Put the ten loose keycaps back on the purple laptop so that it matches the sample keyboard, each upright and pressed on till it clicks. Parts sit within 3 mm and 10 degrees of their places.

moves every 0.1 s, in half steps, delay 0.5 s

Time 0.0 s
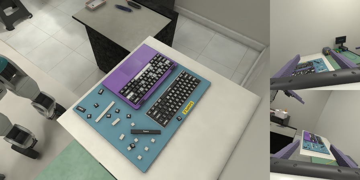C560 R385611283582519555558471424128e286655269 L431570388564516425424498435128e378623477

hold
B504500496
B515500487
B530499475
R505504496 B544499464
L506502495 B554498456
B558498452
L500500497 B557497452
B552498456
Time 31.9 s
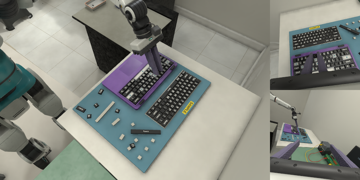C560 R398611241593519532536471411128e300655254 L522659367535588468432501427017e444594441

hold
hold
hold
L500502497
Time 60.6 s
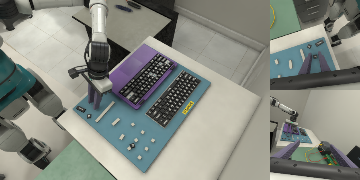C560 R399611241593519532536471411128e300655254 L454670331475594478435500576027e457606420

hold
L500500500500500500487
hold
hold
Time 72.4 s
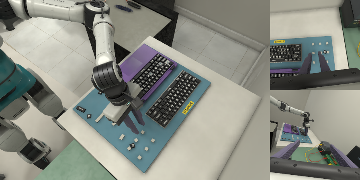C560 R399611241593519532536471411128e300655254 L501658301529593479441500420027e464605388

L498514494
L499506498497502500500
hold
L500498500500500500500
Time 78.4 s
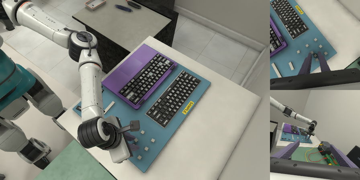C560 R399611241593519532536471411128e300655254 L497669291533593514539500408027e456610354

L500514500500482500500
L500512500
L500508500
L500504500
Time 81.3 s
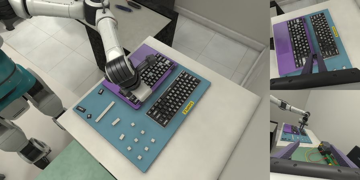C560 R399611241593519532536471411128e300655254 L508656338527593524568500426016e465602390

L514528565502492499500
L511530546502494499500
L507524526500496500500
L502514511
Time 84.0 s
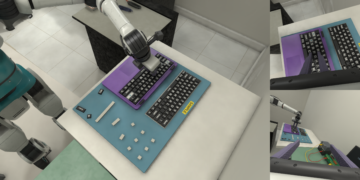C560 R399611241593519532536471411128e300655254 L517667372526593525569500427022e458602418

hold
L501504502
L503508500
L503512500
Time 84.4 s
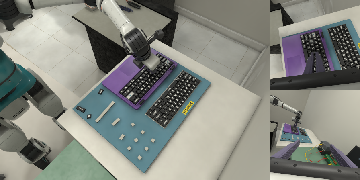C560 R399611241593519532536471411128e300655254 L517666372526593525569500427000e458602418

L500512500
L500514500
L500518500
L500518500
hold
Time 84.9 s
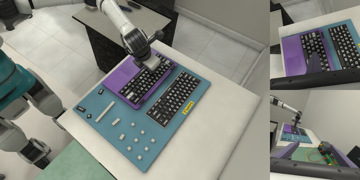C560 R399611241593519532536471411128e300655254 L517667372526593525569500428000e458602418

hold
L500494500498504501500
L499474498498508501527
L493456492500516500500
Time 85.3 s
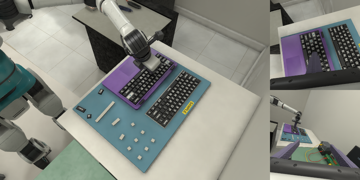C560 R398611241593519532536471411128e300655254 L517668372527593525569500428000e458603418

L485454486500524500500
L477464480500532500500
L472476474500536500500
L464486468500536503500
L461492467500536503500
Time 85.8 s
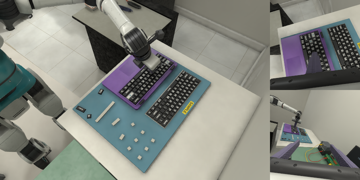C560 R399612241593519532536471411128e300655254 L517666372527593524567500426000e458602419

L460496466500536500500e493492514
L460500466500536500500e493492514
L460500466498538501500e494496511
L460502463500538503500e497494508
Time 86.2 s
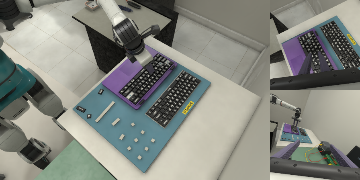C560 R399611241593519532536471411128e300655254 L513657368532593517548500412027e457599423

L460500466500536503500e497498505
L460500466498536501500e495502507
L457502466500536500500e497498508
L459500464500536500500
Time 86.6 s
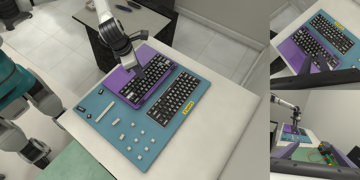C560 R399611241593519532536471411128e300655254 L504656361536593508522500403027e455598426

L459498464500538503500
L459500464500538503500
L457502466500536500500
L457502466498536501500
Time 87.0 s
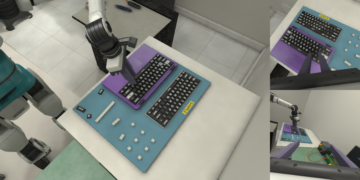C560 R399611241593519532536471411128e300655254 L495656353536593498494500400027e454597428

L457500466500538503500
L459500464501538502500
L459500464500536500500
L457500466498536501500
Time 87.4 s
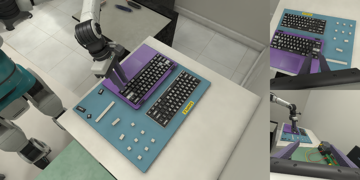C560 R399611241593519532536471411128e300655254 L486656345533594488466500406027e454597428

L456500467498536501500
L456500467500536500500
L456502467500538500500
L457506466501538502500
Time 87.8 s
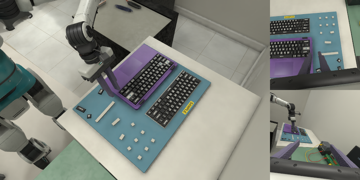C560 R399611241593519532536471411128e300655254 L476656338528594480441500419027e455598426

L457514469501536502500
L457522469500536500500
L458532470500536500500
L464540473498536501500e504512483
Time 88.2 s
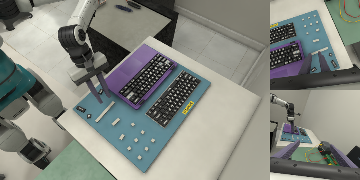C560 R399611241593519532536471411128e300655254 L467656330522594473421500438027e456599423

L473542481498534501500
L481536487500530500500
L486526493500520500500
L495514497500508500500
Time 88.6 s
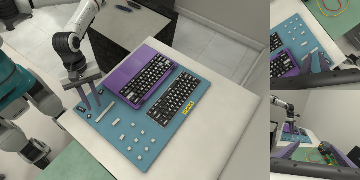C560 R399611241593519532536471411128e300655254 L459659324514594469409500459027e458602418

L500506500500502500500
hold
hold
hold
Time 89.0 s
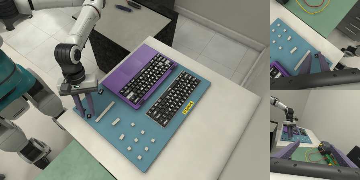C560 R399611241593519532536471411128e300655254 L451668319504594466401500488027e459605415

L500506500
L500512500500498500500
L500514500
L498512501
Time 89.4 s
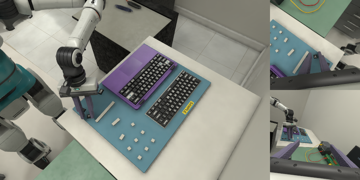C560 R399611241593519532536471411128e300655254 L450670318503594466400500492027e459605415

L500508500
hold
hold
L500500500500500500487
hold
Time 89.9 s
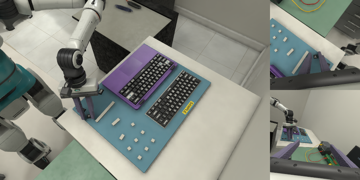C560 R399611241593519532536471411128e300655254 L450672318503594466400500491027e459606415

hold
hold
hold
hold
L501474502500498500500
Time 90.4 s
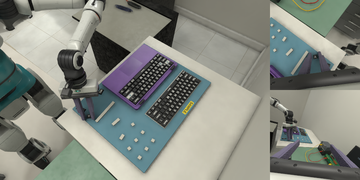C560 R399611241593519532536471411128e300655254 L450673318503594466400500491027e459607415

L507448505500496500500
L517440514500492500500
L529446525501486502500
L548458540501482502500
L564470553500480500500
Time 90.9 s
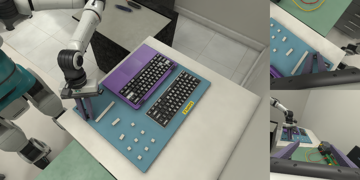C560 R399611241593519532536471411128e300655254 L450673318503594466400500491016e459607415

L576482564500478500500
L582490567500478500500
L583498568500480500500
L583500568500480500500
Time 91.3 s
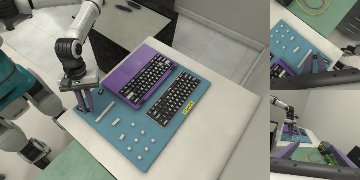C560 R398611241593519532536471411128e300655254 L454661321505594467401500484016e458602418

L584500570502478499500
L584500570502478499500
L583500568500480500500
L583500568500480500500
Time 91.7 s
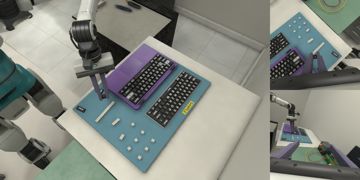C560 R398611241593519532536471411128e300655254 L470656334510594468405500469016e452597430

L584502570502478499500
L583504571502478499500
L583506571502480499500
L581512570502480499500
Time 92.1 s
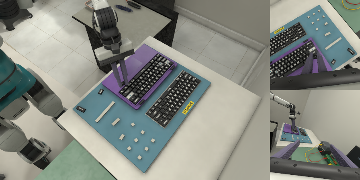C560 R399611241593519532536471411128e300655254 L488656349515594470411500454016e447593438

L576520564502478499500
L571524558500478497500
L558528545500480497500
L540530534502484499500e508504491
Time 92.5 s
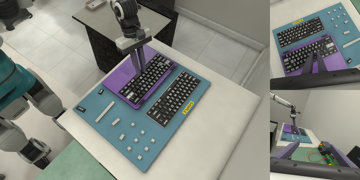C560 R399611241593519532536471411128e300655254 L504657363519594472418499442016e445592440

L521524519502490499500e506496495
L511512506500494497500e503498497
hold
hold
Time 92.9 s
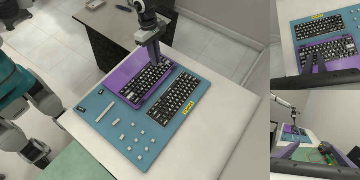C560 R399611241593519532536471411128e300655254 L521660378523594476429499430016e446594439

L500500500500500500500
hold
hold
L499504498
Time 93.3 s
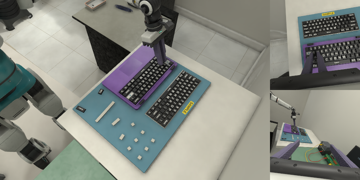C560 R399611241593519532536471411128e300655254 L529665384526594478436500423016e448594437

L499508498
L499510498
L500508500
hold
L500502500500500500506
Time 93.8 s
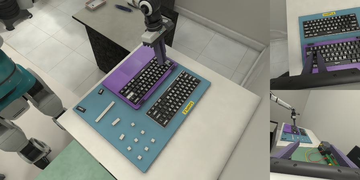C560 R399611241593519532536471411128e300655254 L529666384526594479437500423016e448594437

hold
hold
hold
hold
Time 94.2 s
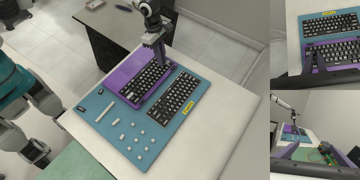C560 R399611241593519532536471411128e300655254 L529667384526594479437500423016e448595437

hold
L500496500
L500490500500500500478
hold
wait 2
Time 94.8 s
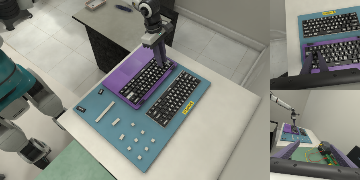C560 R399611241593519532536471411128e300655254 L529668384526594479437500423022e448595437

L502500499
L502504499
L502508499
L500510500
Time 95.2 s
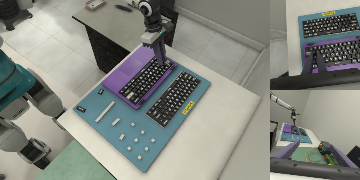C560 R398611241593519532536471411128e300655254 L529666384526594479437500423005e448595437

L500512500
L498514501
L498518501
hold
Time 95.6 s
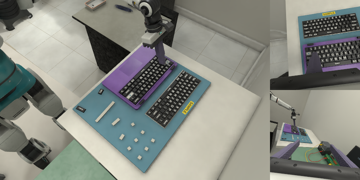C560 R399611241593519532536471411128e300655254 L529667384526594478437500423000e448595437

hold
hold
L498496501501504502500
L495474497501506502540
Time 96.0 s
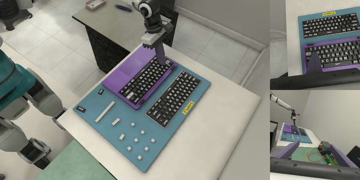C560 R398611241593519532536471411128e300655254 L529668383527594478437500423000e448595437

L484456487501514502540
L469452479501522502540
L450464467500528500540
L432476455498532501540
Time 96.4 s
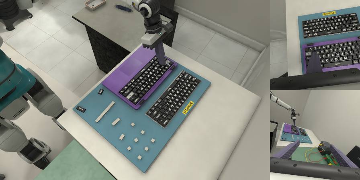C560 R398611241593519532536471411128e300655254 L529668383527594478436500423000e448595437

L421486449500532503523
L416492446501532502500
L412498444501534502500
L413500446500534503500
